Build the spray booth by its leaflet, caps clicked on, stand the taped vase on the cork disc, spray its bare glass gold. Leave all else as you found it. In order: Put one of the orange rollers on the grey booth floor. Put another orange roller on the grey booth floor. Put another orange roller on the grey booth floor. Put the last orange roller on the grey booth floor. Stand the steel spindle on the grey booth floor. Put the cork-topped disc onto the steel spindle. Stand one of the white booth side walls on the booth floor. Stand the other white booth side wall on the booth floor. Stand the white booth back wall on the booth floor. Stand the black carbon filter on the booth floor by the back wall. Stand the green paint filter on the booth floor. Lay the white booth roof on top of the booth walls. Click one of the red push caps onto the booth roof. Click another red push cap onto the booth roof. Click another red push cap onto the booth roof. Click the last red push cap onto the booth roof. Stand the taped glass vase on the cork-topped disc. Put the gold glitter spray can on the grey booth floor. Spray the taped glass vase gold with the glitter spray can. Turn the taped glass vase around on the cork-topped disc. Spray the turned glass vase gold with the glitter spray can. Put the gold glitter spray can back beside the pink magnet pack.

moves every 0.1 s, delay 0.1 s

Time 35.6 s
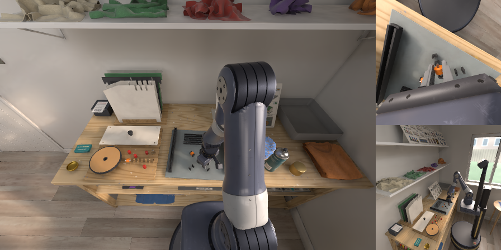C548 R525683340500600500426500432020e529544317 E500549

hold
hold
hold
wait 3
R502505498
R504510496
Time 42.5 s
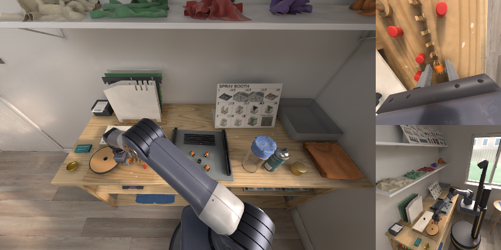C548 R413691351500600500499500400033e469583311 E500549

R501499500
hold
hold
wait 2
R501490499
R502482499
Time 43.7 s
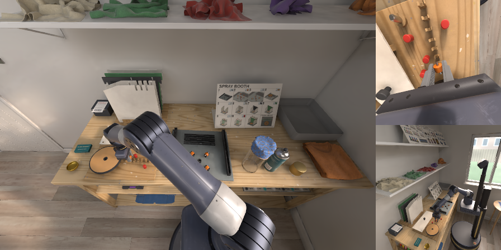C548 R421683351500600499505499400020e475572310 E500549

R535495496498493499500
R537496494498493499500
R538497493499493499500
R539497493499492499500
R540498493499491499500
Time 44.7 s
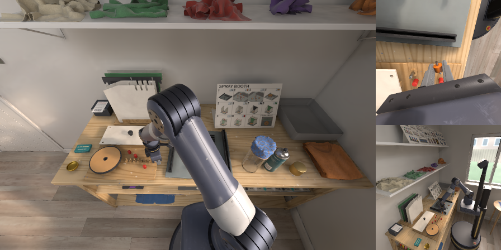C548 R461681345503600496535495406020e493554311 E500549

R541500495500490500500
R539500496500490500500
R540500497501490501500
R542500497501490502500
R543500497501490502500
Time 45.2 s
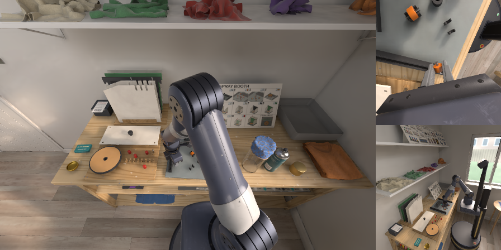C548 R486681343501600497554497416020e507547312 E500549

R541502497502490501500
R534503496502491500500
R523506496501494500500
R513508497501496500500
R506506499
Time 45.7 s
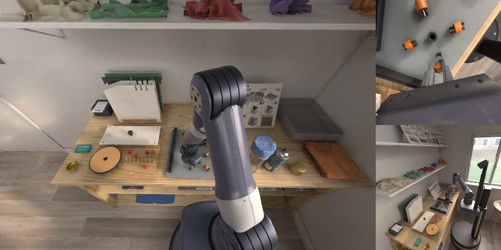C548 R503684341500600499566500425020e515546315 E500549

hold
hold
hold
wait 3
R500506500
R500513500501500500500
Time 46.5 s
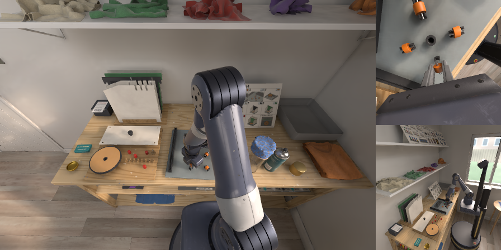C548 R504686341500600500567500426020e515547317 E500549

R500514500
R501511499
R501507499
hold
hold
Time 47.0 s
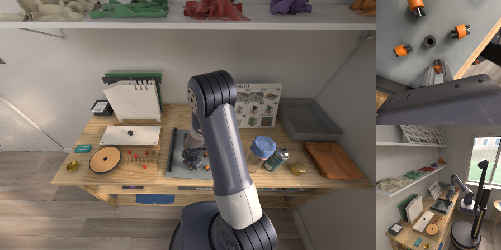C548 R504691341500600500567500426020e513551320 E500549

hold
R501499500500500500518
hold
hold
hold
hold
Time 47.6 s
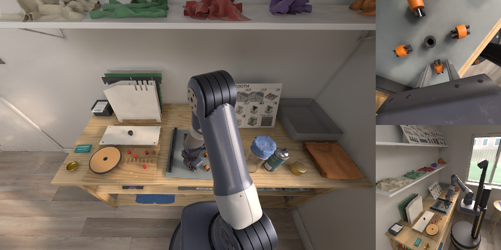C548 R504691341500600500567500426038e513551320 E500549

hold
R500490500
R498482501500501500496
R491481503
R483484506499502500500
R474487509499503500500
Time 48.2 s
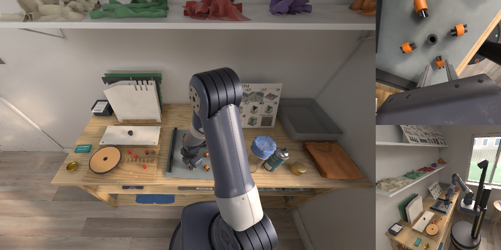C548 R501685343500600500566500425034e513547315 E500549

R466490511499504499500
R459491513499504499500
R454492516499503499500
R451494518
R451497520500501500500
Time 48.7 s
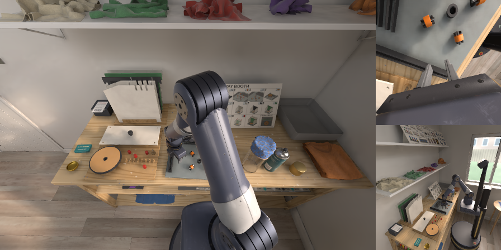C548 R479679350502600498561497421034e502550313 E500549

R452498521500503501500
R453499522501506501500
R458500521502507501500
R464500518502507502500
R474500513501505502500
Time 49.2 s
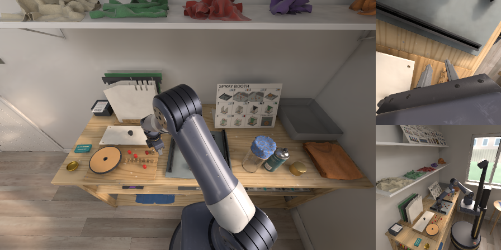C548 R454679362502600499554498416034e491561317 E500549

R483500509501504502500
R492500504
hold
R501499499500500500500
hold
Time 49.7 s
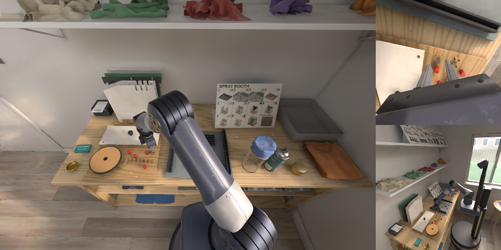C548 R447679365500600500550500413034e489564318 E500549

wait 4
R501508500
R502518501
R502520501
R502516500
R502509499
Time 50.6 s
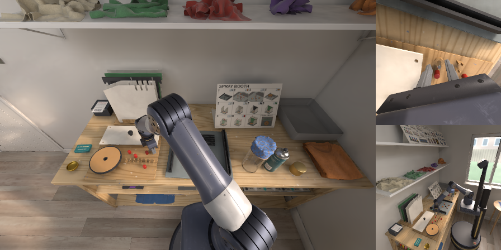C549 R447686365500600500550500413034e487568320 E500549

R501502499
hold
R501499499500500500466
hold
R501499499
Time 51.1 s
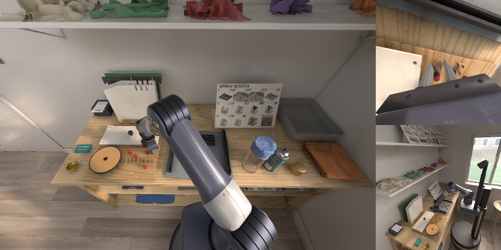C548 R447688365500600500550500413019e487569320 E500549

hold
hold
hold
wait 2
R501488499
R505477499500501500500
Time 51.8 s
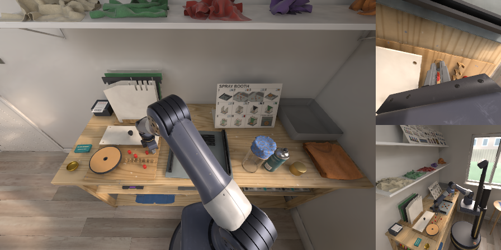C549 R447686365500600500550500413011e487568320 E500549

R522475495499504500500
R539480491498508499500
R547486489498510499500
R548492487498510498500
R544496487499510498500
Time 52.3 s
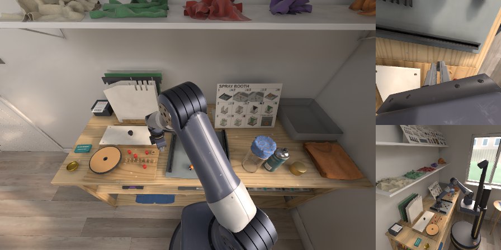C548 R464677362501600497539497408011e496557317 E500549

R540497488499509499500
R541498488499509499500
R543499488500510500500
R546500488501510500500
R547500490501510500500
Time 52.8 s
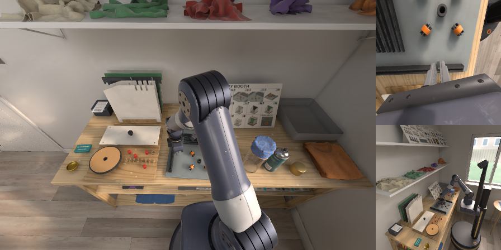C548 R487677355501600496521496402011e508549315 E500549

R544500493501510500500
R539500494502509500500
R536501495502507500500
R533502495502507500500
R525504496502506500500
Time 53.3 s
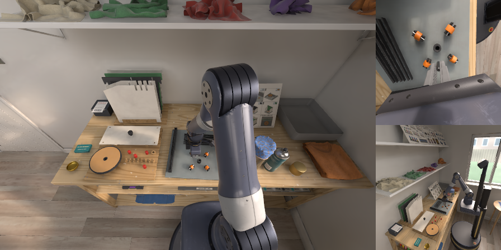C548 R511678352500600499503499400011e522544315 E500549

R515506497502503500500
R507504498
R503501499
hold
hold
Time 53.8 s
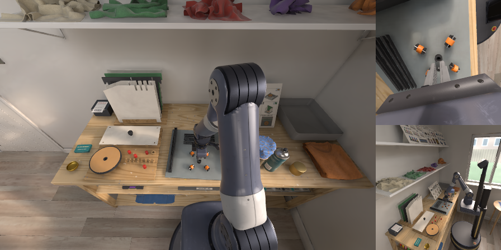C548 R515679351500600501500501400011e524544316 E500549

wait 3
R500506499
R501513499
R501514500
R501511500
R501510499
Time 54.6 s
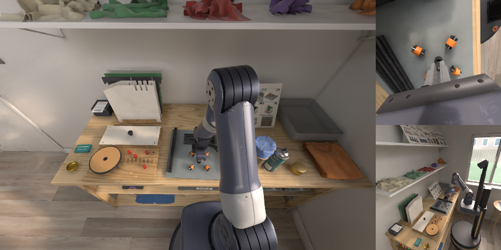C548 R515684351500600501500501400011e523547319 E500549

R499511500
R499507500
hold
hold
R499500500500500501523
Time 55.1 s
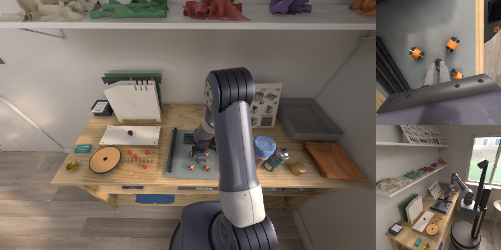C548 R516688351500600501500501400011e522550322 E500549

hold
hold
hold
hold
hold
hold
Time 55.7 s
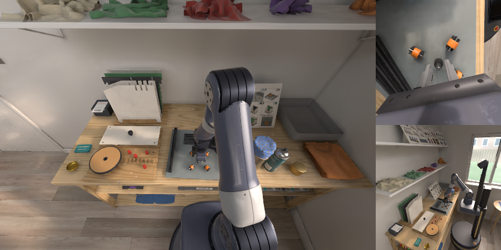C548 R515688351500600501500501400034e523550322 E500549

hold
R500491499
R498481500500500499496
R486476500501499497500
R473476501503498495500
R463478500505497492500
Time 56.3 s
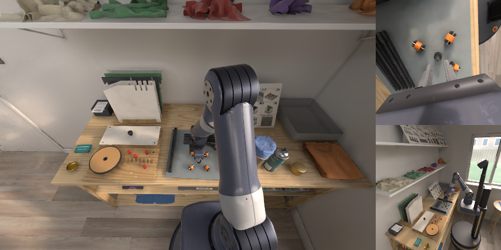C548 R511680351503600502501502400030e521546317 E500549

R458481500506497491500
R454482500508497492500
R453484499510497493500
R453486497512496494500
R452488497512496494500
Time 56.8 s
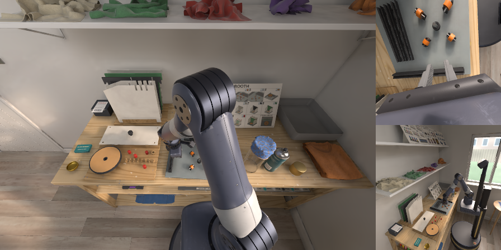C548 R486670351517597518508517402030e507543305 E500549

R451489495512496495500
R451490494513495496500
R452491492514495497500
R451492490514495497500
R452493488514494498500
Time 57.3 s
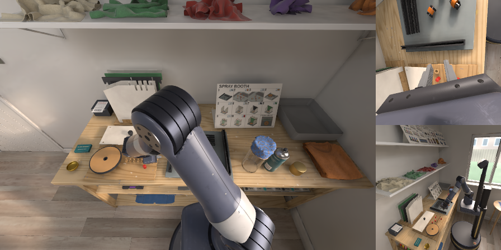C548 R456664347523586545520541411030e487547293 E500549

R452493486514494500500
R453494485515494501500
R453496484516494501500
R454498484516495503500
R457499485516495504500
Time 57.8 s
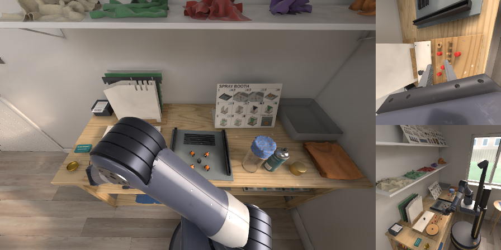C548 R430661339516570570527565429030e473556282 E500549

R460500487516495505500
R462502488516495506500
R465505489516495507500
R468506489515494508500
R470508490514494509500
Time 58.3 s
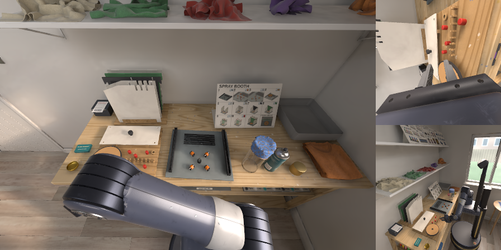C548 R411663333504549587524584452030e462567274 E500549

R471510491514494510500
R473512492514493510500
R476514493513492510500
R478516493511492510500
R481516494510492509500
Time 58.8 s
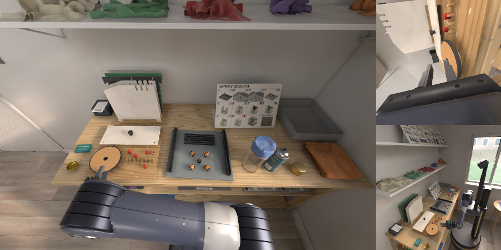C548 R394671328484522596510597479030e452588268 E500549

R487513494508494507500
R492510495505495505500
R496505497502497503500
hold
hold
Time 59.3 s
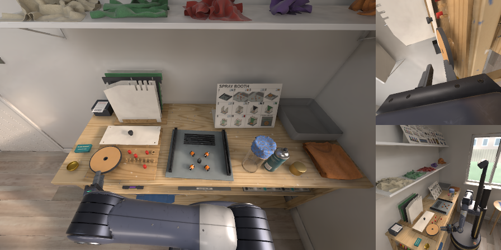C548 R389675325475512596503599488030e449597267 E500549

hold
hold
hold
R502499501
R502499502
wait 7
R501507498
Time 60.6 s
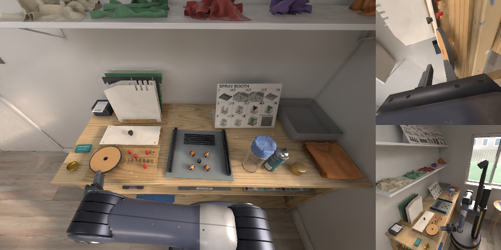C548 R390675326475512596503599488030e449596267 E500549

R502514498
R501517502
R499515508
R497509514
R497504518
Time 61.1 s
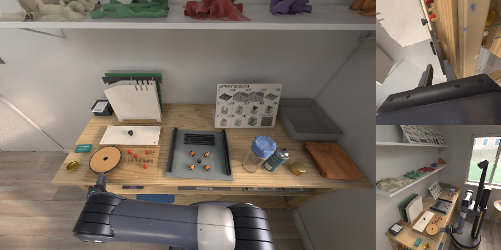C548 R389683329475512596503599488030e448604269 E500549

R497501517
R498501512
R499500506
hold
hold
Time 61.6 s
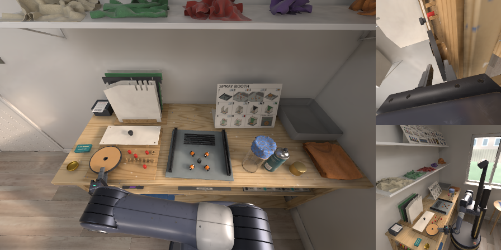C548 R388683334475512596503599488030e448605272 E500549

R501500500500500500470
hold
R501499500
hold
hold
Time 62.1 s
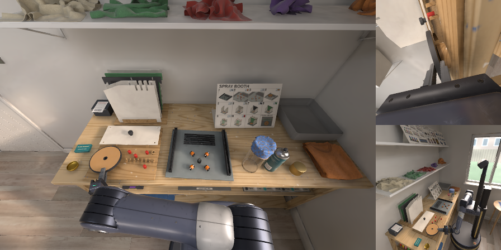C548 R387683334475511596503599489013e448606272 E500549

hold
hold
hold
R501493500
R504484501
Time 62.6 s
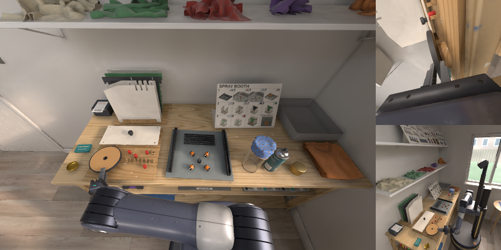C548 R387683334475510596503599490012e448606272 E500549

R516481504498503499500
R528482509500505500500
R537487512500506500500
R541492512500507499500
R541496511500507499500
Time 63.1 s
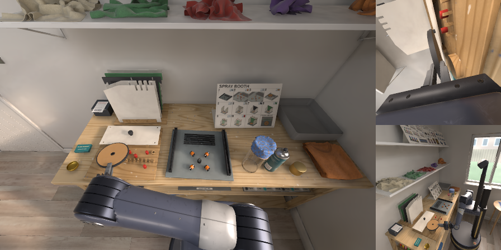C548 R403675339484515598504599486012e452592275 E500549

R538497509500507500500
R538497508500507500500
R537497508501507500500
R538498507501506499500
R538497506501506499500
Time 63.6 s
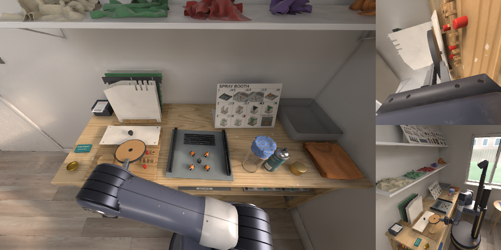C548 R421674343495516599503599484012e454587279 E500549

R539497507501507500500
R540498506501507500500
R541498506501507500500
R542498506501508500500
R543499505502508500500
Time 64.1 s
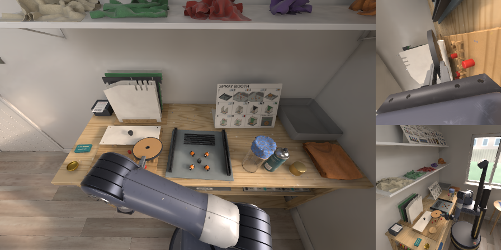C548 R443674347508516598501599484012e456583284 E500549

R545499504502508501500
R546499503502508501500
R545499502503508500500
R543499501503508500500
R538499500503507500500
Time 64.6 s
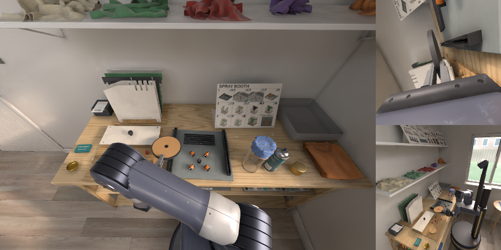C548 R470674349524512596498599488012e459582291 E500549

R528499499502505500500
R520499499502504500500
R510498500
hold
hold
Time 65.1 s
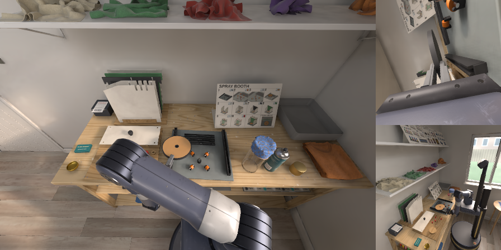C548 R478674349529511595497599490012e459583294 E500549

R501499499
B500499500
B497492500
R501499500 B491479499
B486465498
B482455497
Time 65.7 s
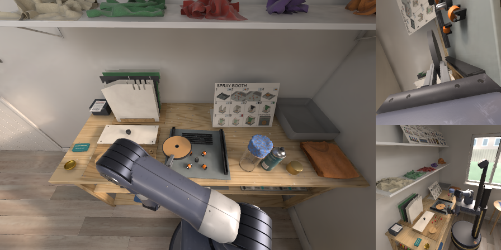C549 R479674349529511595497599489012e458583294 E500549

B481452497
B482454497
B484461498
B489473499
B495488499
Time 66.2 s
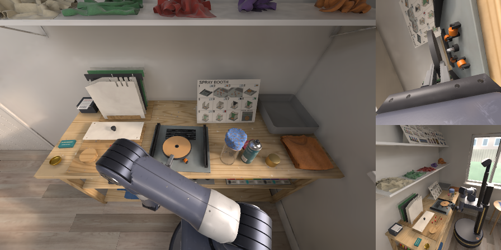C548 R478674349529511595497599490012e458583294 E500549

hold
hold
hold
hold
hold
